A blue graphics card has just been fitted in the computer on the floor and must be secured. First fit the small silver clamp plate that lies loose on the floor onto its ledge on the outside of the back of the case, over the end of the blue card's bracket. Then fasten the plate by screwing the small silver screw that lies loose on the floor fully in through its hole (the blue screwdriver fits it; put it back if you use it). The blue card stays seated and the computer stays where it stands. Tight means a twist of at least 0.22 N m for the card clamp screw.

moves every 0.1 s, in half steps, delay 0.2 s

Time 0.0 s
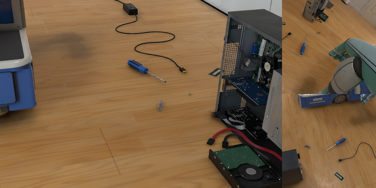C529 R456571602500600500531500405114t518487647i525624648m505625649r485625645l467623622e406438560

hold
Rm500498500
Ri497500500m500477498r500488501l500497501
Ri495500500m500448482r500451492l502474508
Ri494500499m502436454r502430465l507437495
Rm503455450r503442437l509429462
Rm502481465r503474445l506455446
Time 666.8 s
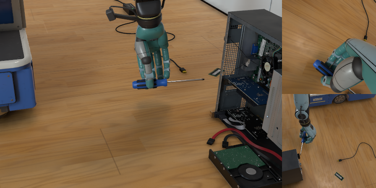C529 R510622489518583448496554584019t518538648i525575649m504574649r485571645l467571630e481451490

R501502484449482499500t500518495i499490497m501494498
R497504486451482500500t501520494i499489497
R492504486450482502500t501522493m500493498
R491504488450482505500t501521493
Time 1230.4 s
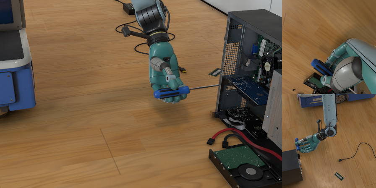C529 R525624481535512407496599511018t519539648i526575649m505573649r484572644l467570630e455495511

R505484484513486510500
R505488484495488504500
R505496489480492497500
R502504497469498493500
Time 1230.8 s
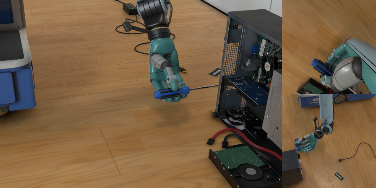C529 R525623480538525411490597522018t519539648i526575649m505573649r484572644l467570630e458486508

R502506501467500489500
R501502510472506492500
R499498516482508496500t497520493i498489496r501497499
R499496516491508499500
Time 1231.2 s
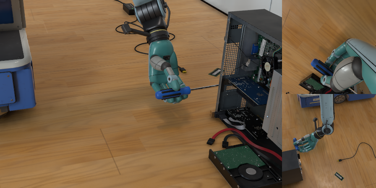C529 R525623479539511409492599509018t519539648i526575649m505573649r484572644l467570630e454496510

hold
R501496506
hold
hold
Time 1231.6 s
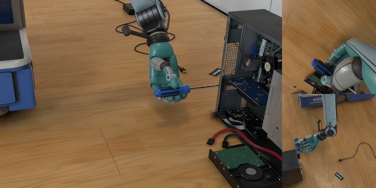C529 R525623481536506407493600503018t519539648i525575649m505574649r485572644l467570630e452500512

R503496499512500503500
R503492499524500507500
R504490498536500510500
R504488498541500514500
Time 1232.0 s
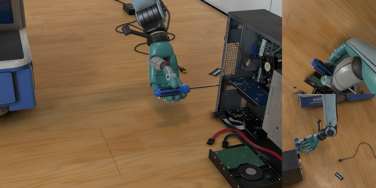C529 R525623481536510407492599507018t518539648i525575649m505574649r485572644l467570630e454497512

R504488498544502513500
R504486498544502513500
R505488496544502513500
R505488496544502513500
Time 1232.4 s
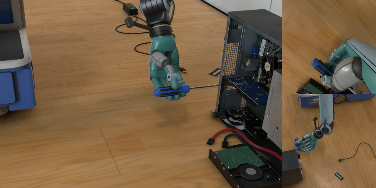C529 R525622481534532412485595528018t518539648i525575649m505574649r485572644l467570630e461482508

R503488495544500513500
R503488495544500513500
R504488493544500513500
R504490493541502514500
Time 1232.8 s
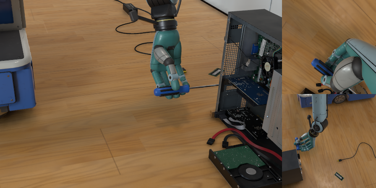C529 R525622481531553421479585548018t518539648i525575649m505574649r485572644l467570630e467470501

R506492494530502509500
R505494496
hold
hold
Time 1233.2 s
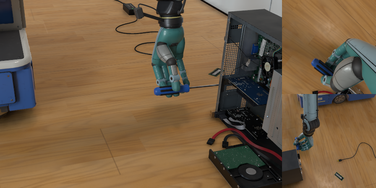C529 R525621481528567431474574562018t518539648i525575649m505574649r485572644l467570630e473463495

hold
hold
R501496498516500505500
R503494495530500509500
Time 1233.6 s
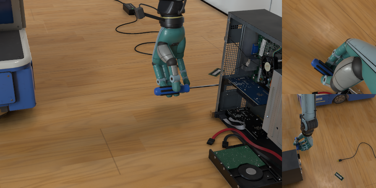C529 R525621480527568432474573563018t518539648i525575649m505574649r485572644l467570630e473463494

R504492490539500512500
R505492489545500514500
R505492489548500513500
R505494491548500513500
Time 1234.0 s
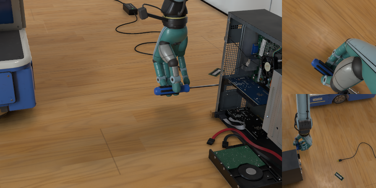C529 R525621480523579444470561574018t518539648i525575649m505574649r485572644l467570630e477459487

R505496491550500514500
R505496491548500513500
R506496494537500509500
hold
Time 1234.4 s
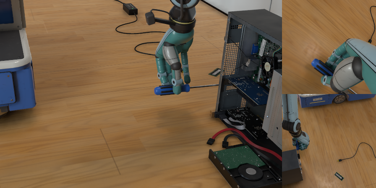C529 R525621480516592465466539586018t518539648i525575649m505574649r485572644l467570630e477461476

hold
hold
R503498499
hold
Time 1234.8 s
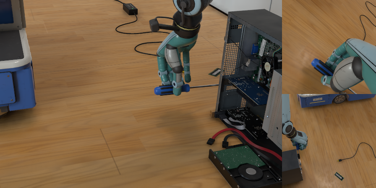C529 R525621480515595474466530589018t518539648i525575649m505574649r485572644l467570630e477463471

R503498499503500502500
R504500498516500505500
R504500493530500509500
R505502491540500511500t498520493i500489497r500498500
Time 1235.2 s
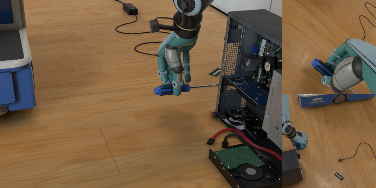C529 R525621480514596476465528590018t518539648i525575649m505574649r485572644l467570630e477464471

R506500490547500512500
R506502490550500514500
R505502491550500514500
R505502491547500512500
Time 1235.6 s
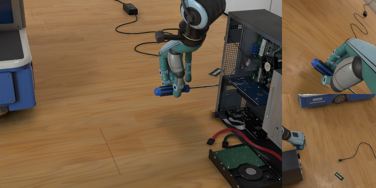C529 R525621479507600497464505593018t518539648i525575649m505574649r485572645l467570630e474473462

R507502493543500510500
R504502493537500509500e438632476
Re448604485
hold
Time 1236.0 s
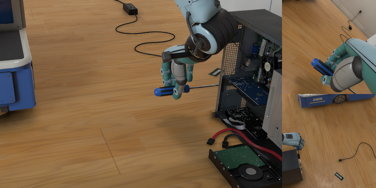C529 R525622479500598520465481592018t519539648i525575649m505574649r485572645l467570630e468492456

R502498501506500501500
hold
hold
hold
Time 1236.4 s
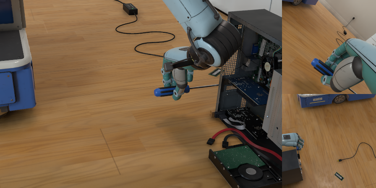C529 R525622479498597526465476590018t519539648i525575649m505574649r485572645l467570630e463500455

hold
R501496498494500499500
R499494497489502495500
R497490498484502495500
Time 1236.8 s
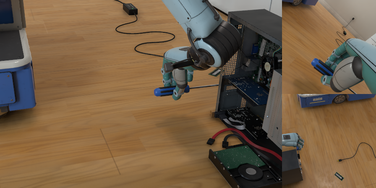C529 R525622479498597525465476590018t519539648i525575649m505574649r485572645l467570630e463500455

R495490497483502497500
R492490498485500498500r500496499
R489494498488500497500
R490496501489500498500
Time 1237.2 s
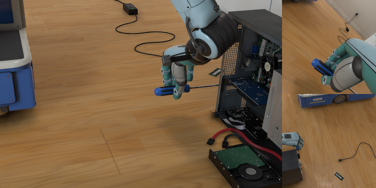C529 R525621479501598517466484592018t518539648i525575649m505574649r485573645l467570630e468489456

R491498504488500497500
R493498507478500494500
R495498509467500489500
R496498510459500486500
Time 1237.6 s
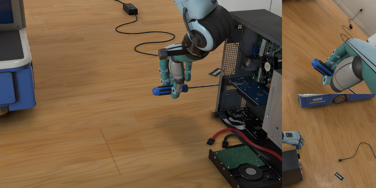C529 R524621479503599511465491593018t518539648i525575649m505574649r484572645l467570630e470482457

R496498510455500486500
R495498511452500487500
R495498511450498486500
R495498511450498486500
